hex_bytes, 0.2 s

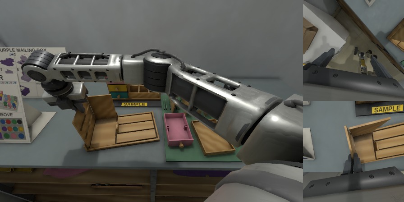R -275 339 337, -4 97 25, 99 0 17, 4. L -473 188 62, 0 100 0, 87 0 50, 110. Base. Head -30 41. Camera 1346, 0 66 75, 100 0 0

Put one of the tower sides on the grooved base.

7E37FA869800800800FF8800800800800800800000800800800800800
